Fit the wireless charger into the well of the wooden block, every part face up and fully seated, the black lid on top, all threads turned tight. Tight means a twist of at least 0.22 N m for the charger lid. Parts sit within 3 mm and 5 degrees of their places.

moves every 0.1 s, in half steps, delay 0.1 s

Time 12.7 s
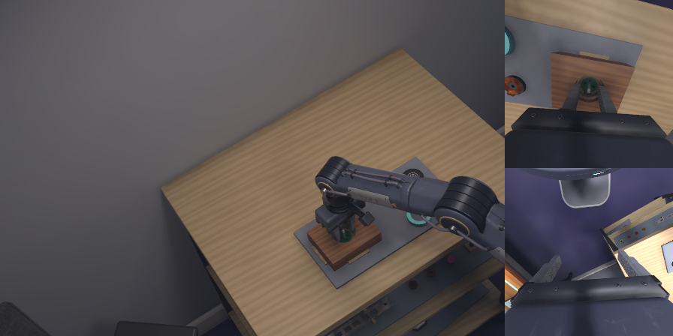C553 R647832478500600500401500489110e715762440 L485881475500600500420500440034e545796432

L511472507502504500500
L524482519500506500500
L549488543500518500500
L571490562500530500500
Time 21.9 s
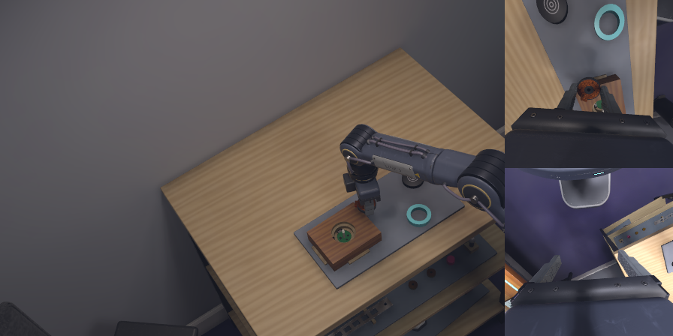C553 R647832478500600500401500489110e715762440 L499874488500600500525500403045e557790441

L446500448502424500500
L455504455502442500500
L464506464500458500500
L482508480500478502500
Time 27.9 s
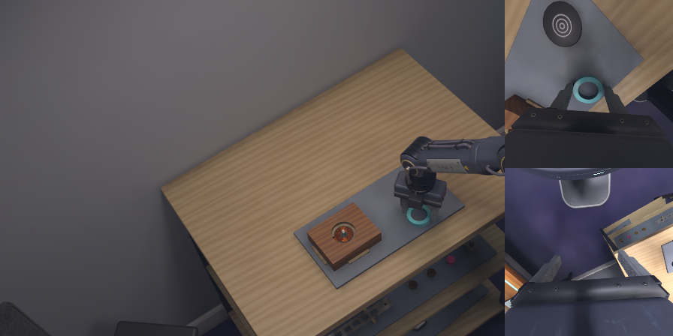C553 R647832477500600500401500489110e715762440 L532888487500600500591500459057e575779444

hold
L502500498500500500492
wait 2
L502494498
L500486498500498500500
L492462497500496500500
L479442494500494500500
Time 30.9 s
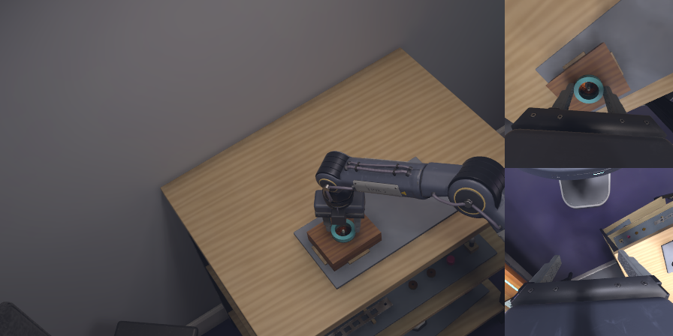C553 R647832478500600500401500489110e715762440 L485878476500600500599500487056e553796442

L502500498502466500500
L502498498502460500500
L502496498500458500500
L502498498500460500500
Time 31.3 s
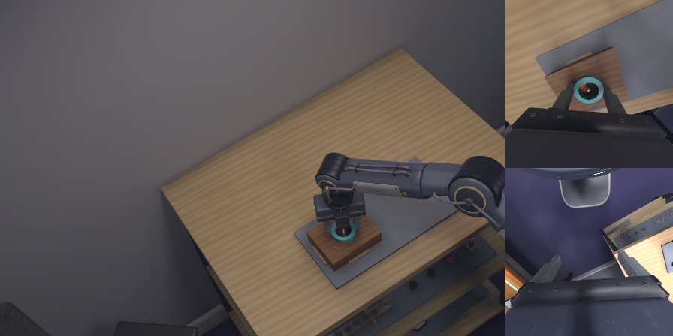C553 R647832477500600500401500489110e715762440 L485879476500600500599500512056e553797443

L502500498500466500500
L502500498500480500500
hold
hold
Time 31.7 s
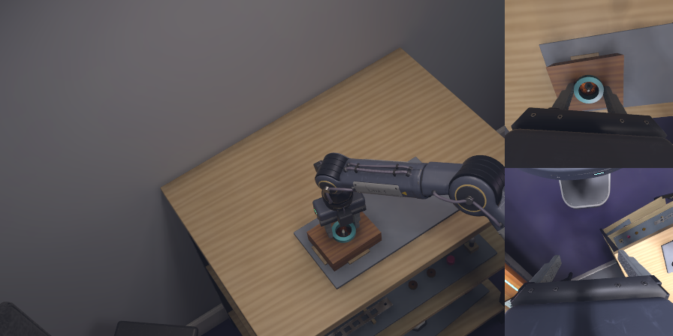C553 R647832478500600500401500489110e715762440 L485879476500600500595500531056e553797444

L502502500
L502506500500500500510
hold
L502500498
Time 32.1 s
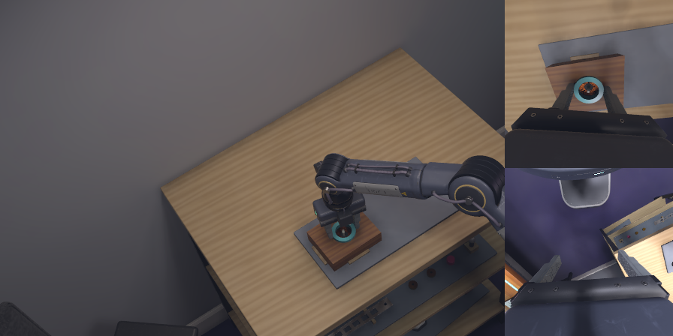C553 R647832477500600500401500489110e715762440 L485880476500600500595500531056e553798444

hold
hold
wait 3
L502492498500500500504
L502488498
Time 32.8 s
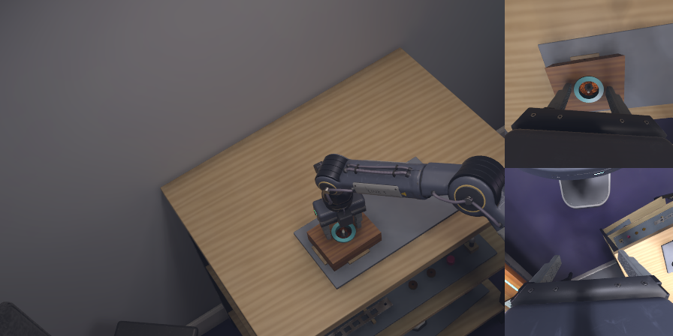C553 R647832477500600500401500489110e715762440 L485880476500600500595500531066e553798444

L502482498
L506482501
L519484512
L537488528
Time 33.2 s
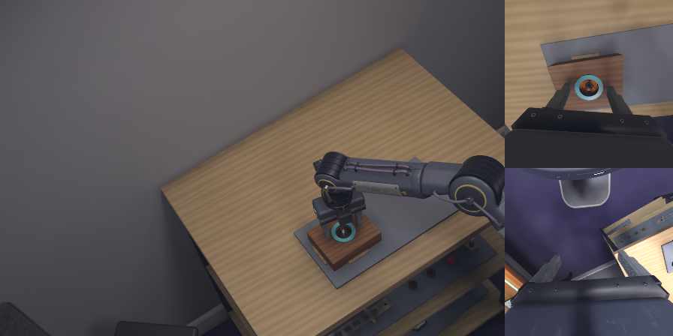C553 R647832477500600500401500489110e715762440 L485878476500600500595500531070e553797444

L562490547500504502500
L582492563500506502500
L595494576500508500500
L600496581500508500500
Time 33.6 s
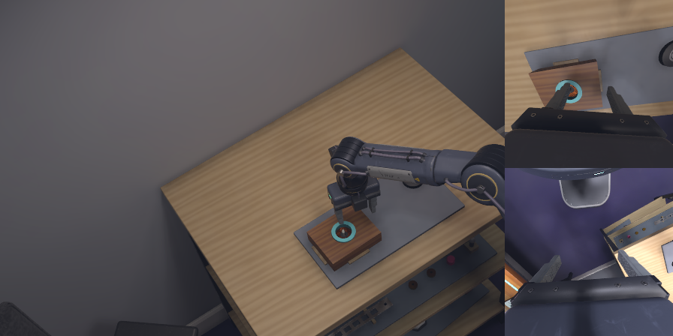C553 R647832478500600500401500489110e715762440 L496876485499600500596500529070e561792447

L602498583500508500500
L600500579500508500500
L600506579500508498500
L591514574500508500500
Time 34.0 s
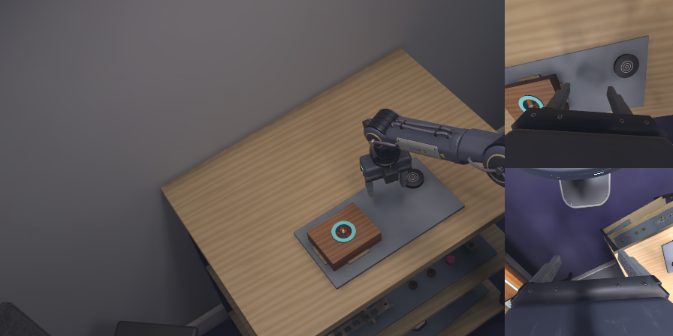C553 R647832478500600500401500489110e715762440 L516876502499600500597501524070e572790453

L568528553
L546534533502504500500
L522528516
L509514505
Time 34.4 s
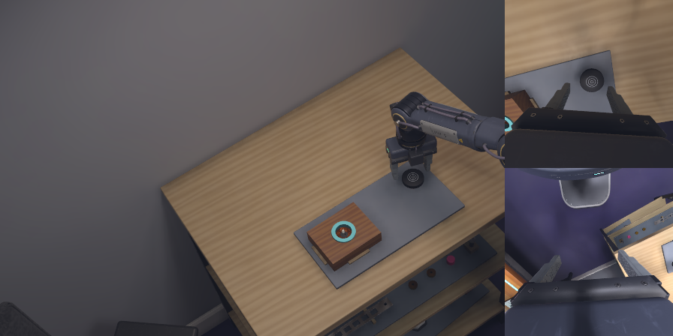C553 R647832478500600500401500489110e715762440 L530881514500600500598501520070e579793459

L502506500
hold
hold
hold
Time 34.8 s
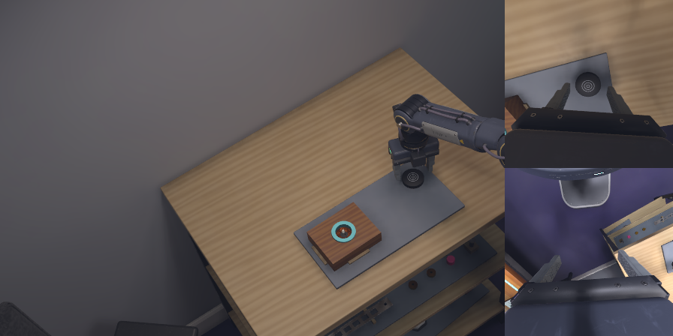C553 R647832477500600500401500489110e715762440 L531884515500600500598500519070e579794460

L502506498
L500514500
L500520500
L500518500
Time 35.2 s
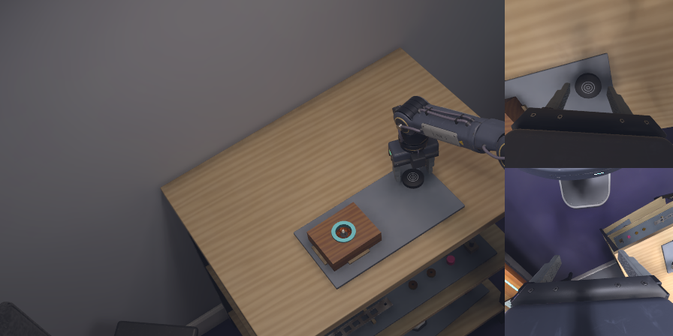C553 R647832477500600500401500489110e715762440 L531886515500600500598500519070e579795460

L502514498
L502508498
hold
hold
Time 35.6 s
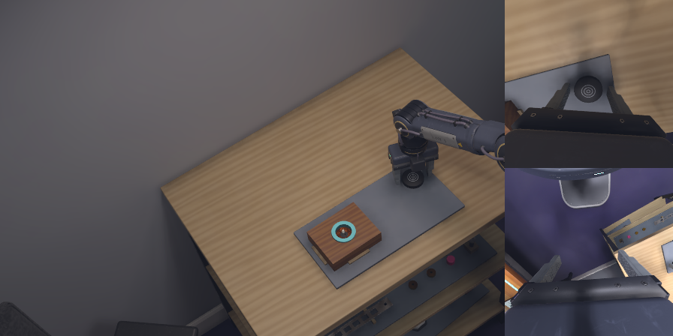C553 R647832478500600500401500489110e715762440 L531889515500600500598500519070e578797461

L502496498500500500478
L502498498
hold
hold
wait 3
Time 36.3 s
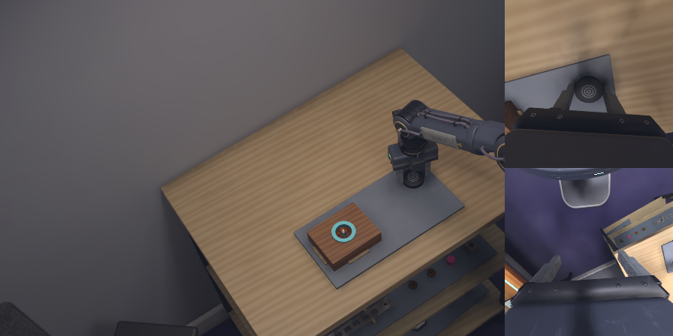C553 R647832478500600500401500489110e715762440 L531889515500600500598500519054e578797461

hold
L502498498500500500494
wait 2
L502494498
L502486498500498500500
L498468496500494500500
L491450491500488500500
L473434473500480500500
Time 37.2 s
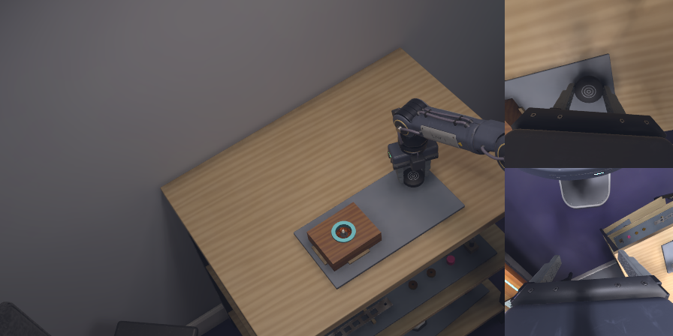C553 R647832478500600500401500489110e715762440 L531886515500600500598500521054e578796460

L453436455500472500500
L433452439500462500500
L421474428500454500500
L417490425500452500500
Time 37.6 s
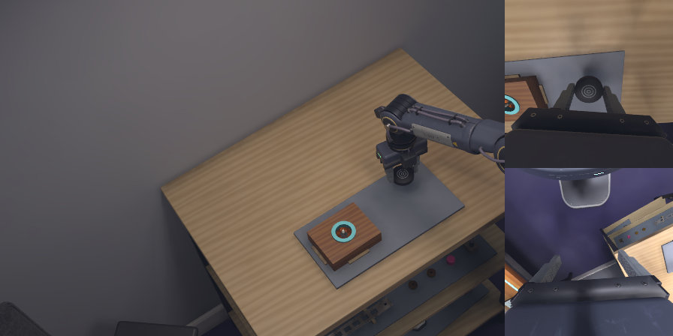C553 R647832477500600500401500489110e715762440 L522875507500600500592500539054e575790455

L417496425500454500500
L415498423500454502500
L415498425500454502500
L417498427500458502500
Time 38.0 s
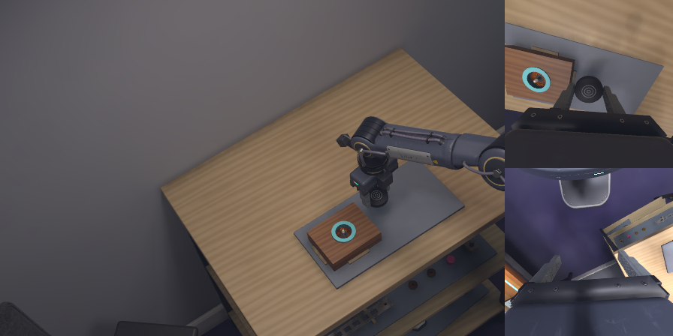C553 R647832478500600500401500489110e715762440 L504874492500600500574500568054e567791451

L424500430500466500500
L437502443500476500500
L453506455500484500500
L477508476500490502500
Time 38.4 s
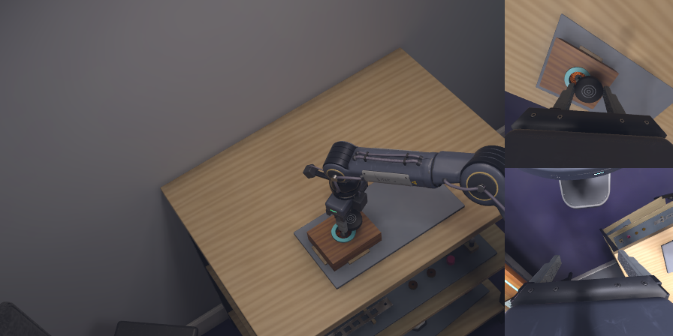C553 R647832477500600500401500489110e715762440 L488874478500600500555500584054e558795447

L493508491
L502504498
hold
hold
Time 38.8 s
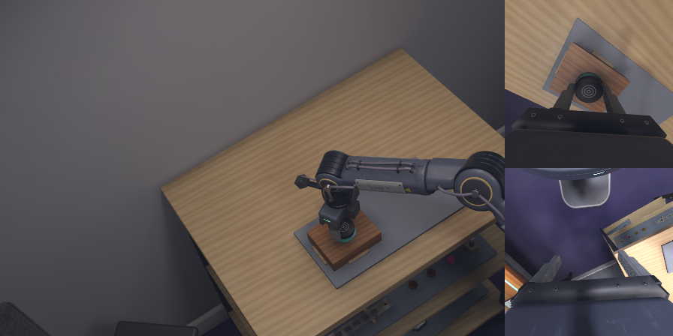C553 R647832478500600500401500489110e715762440 L485876475499600500551500586054e556797446

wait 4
L502498500
L500500500
L502506500500500498500
L502508498
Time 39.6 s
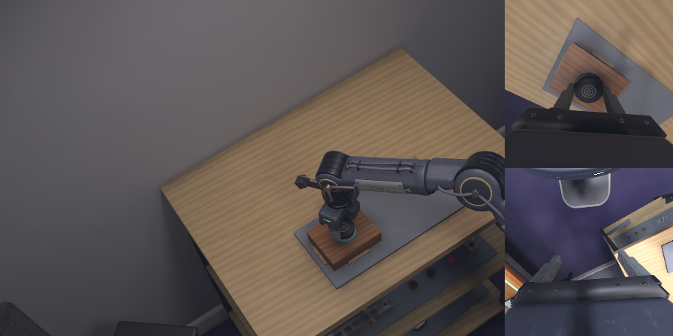C553 R647832477500600500401500489110e715762440 L485876475499600500551500586054e555797446

L502504500500500500500
L502500500
hold
hold
L502500500500550500500
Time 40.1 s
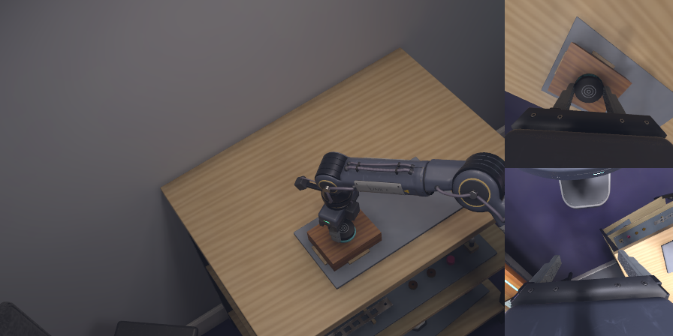C553 R647832477500600500401500489110e715762440 L485878475500600500551500586054e555798446

L502498500500600500500
L504498500500626500500
L504498500502628500500
L504498500502628500500
